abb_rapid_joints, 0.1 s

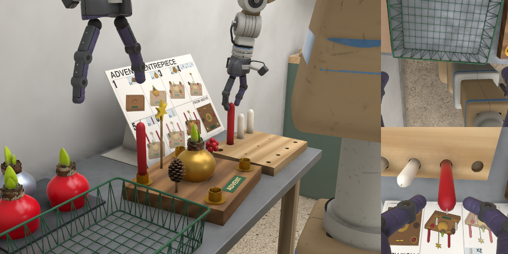R joints 99 58 -124 92 -56 -3 42, 417 -448 154, 17 -2 -99, 14 99 0, 42, tips 0 -29 146, 0 29 146. L joints 125 19 -114 106 -69 28 -95, 372 171 337, 0 0 -100, 0 -100 0, 126, tips 0 75 146, 0 -74 147. Torso joints 619. Base. Camera -11 650 464, 44 -84 -31, -89 -46 0
T_ROB_R: MoveAbsJ [99.2,57.5,-124.0,92.2,-56.0,-3.0,42.2], vmax, fine, tool0;
T_ROB_R: g_MoveTo 41.8;
T_ROB_R: Set_thumb [0.0,-29.2,145.7];
T_ROB_R: Set_index [0.0,29.2,146.4];
T_ROB_L: MoveAbsJ [125.0,18.8,-114.5,105.9,-69.1,28.0,-94.7], vmax, fine, tool0;
T_ROB_L: g_MoveTo 126.1;
T_ROB_L: Set_thumb [0.0,74.6,146.0];
T_ROB_L: Set_index [0.0,-74.0,146.6];
Set_torso [619.4];
Set_base [0.0,0.0,0.0];

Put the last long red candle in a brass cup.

T_ROB_R: MoveAbsJ [99.1,57.2,-123.9,92.3,-56.1,-3.0,42.6], vmax, fine, tool0;
T_ROB_R: g_MoveTo 42.5;
T_ROB_R: Set_thumb [0.0,-30.0,145.7];
T_ROB_R: Set_index [0.0,29.7,146.4];
